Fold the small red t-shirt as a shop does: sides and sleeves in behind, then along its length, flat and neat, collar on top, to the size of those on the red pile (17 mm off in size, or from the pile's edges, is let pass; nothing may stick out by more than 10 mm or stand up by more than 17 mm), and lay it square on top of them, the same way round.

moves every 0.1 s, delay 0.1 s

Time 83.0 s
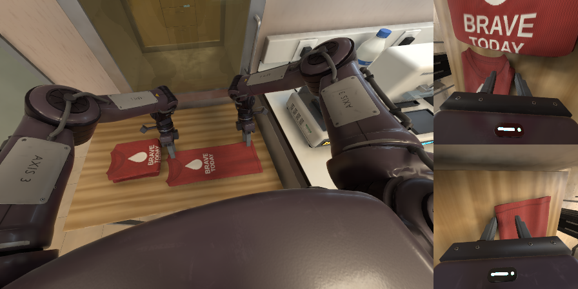C559 R535656346515590459516457411041e559547325 L445656329508591459483542589041e425552294

R498495506504500501500 L498495504504500501500
R498493505504500501500 L499493505504500501500
R499490504505500501500 L498490505505500501500
R499487504506500501500 L499487504505500501500
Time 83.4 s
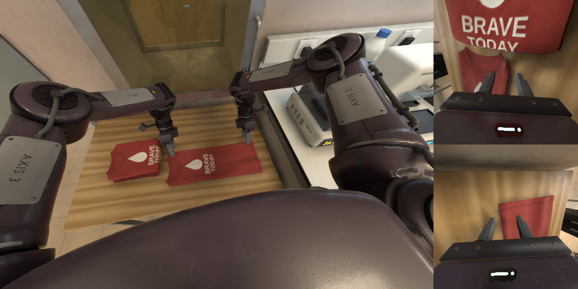C559 R534654349514593465517463409047e561544325 L445654332506593464483537591046e423549294

R500482501506500501500e514492496 L499482500506500501500
R500480498505500501500e515492496 L500480497506500501500e485481494
R500486497503500500500 L499486497
hold
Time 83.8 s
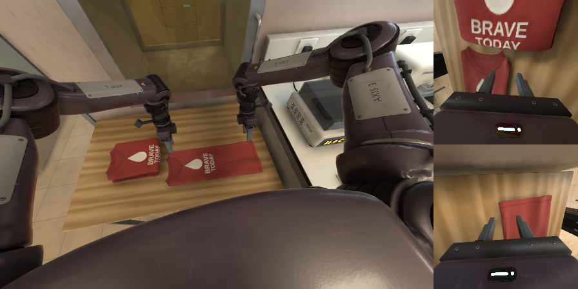C559 R534646349512595472517470406047e568540323 L444646333505596472482529594046e416542291

hold
L500500499
L500499498
R500494498e497497501 L500495498e502498501
